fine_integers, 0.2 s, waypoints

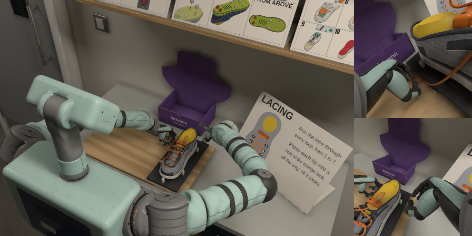R 582 -85 151, -9 54 -84, 99 2 -10, 3, tips 15 28 91, 15 51 92, 5 36 62. L 606 94 17, -8 -31 -95, -97 26 0, 3, tips 15 -28 90, 15 -51 92, 5 -37 62. Base. Camera -366 -492 1150, 66 37 -65, 49 -87 0
58192,-8521,15060,-18698,-18468,-4504,337,1470,2776,9073,1486,5102,9227,532,3644,6203,60577,9431,1693,17492,-22773,2833,304,1474,-2847,9047,1545,-5132,9192,507,-3688,6230,0,0,0

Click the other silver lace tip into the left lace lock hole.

58203,-8506,15049,-18693,-18469,-4505,308,1483,2788,9069,1476,5139,9217,528,3629,6211,60535,9548,867,17486,-22847,2841,299,1464,-2853,9054,1546,-5115,9192,475,-3699,6207,0,-8,1
